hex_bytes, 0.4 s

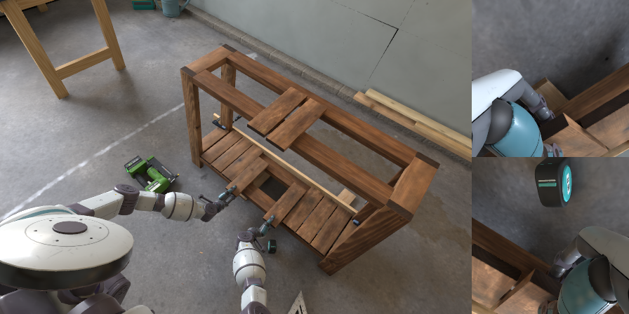R 288 1420 616, 65 -15 74, 9 99 12, 13, tips 22 39 153, 31 72 154, 6 73 154. L 73 1429 807, 67 -19 72, -12 -98 -14, 13, tips 21 -39 153, 30 -72 154, 6 -73 154. Base. Camera 1585, 5 80 59, 100 -6 0

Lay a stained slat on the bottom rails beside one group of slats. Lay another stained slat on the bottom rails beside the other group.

8018A67E167880C806FF48008008008008008008008008008067C17F1800800800FFF800800800800800800800800800800800800
